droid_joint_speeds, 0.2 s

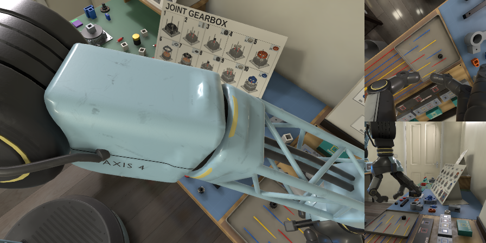R joints 49 58 -13 63 17 61 -106, 562 -700 129, 5 5 -100, 75 66 7, 21, tips 0 -23 158, 30 125 157, 0 21 161, -30 124 157. Torso joints 535. Camera 331 -525 746, 41 31 -86, 58 -82 -2

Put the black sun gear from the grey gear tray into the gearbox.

[-0.26, -0.07, -0.35, 0.23, 0.33, -0.20, 1.52, 0.86, 0.000, 0.000, 0.000, 0.000, 0.000, 0.000, 0.000, 0.000, 0.000, 0.000, 0.000, 0.000, 0.000]
